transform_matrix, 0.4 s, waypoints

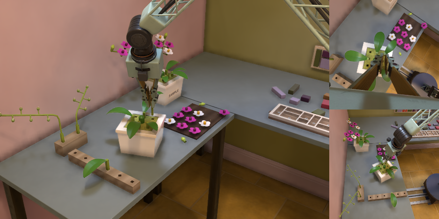R 907 10 204, 13 -32 -94, -90 -44 2, 6. Camera 65 1077 921, 51 -71 -49, -81 -59 1
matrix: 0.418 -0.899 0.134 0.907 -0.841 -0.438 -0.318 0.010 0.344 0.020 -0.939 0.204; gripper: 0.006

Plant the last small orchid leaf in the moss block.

matrix: 0.365 -0.921 0.140 0.908 -0.860 -0.390 -0.329 0.008 0.357 0.000 -0.934 0.194; gripper: 0.000
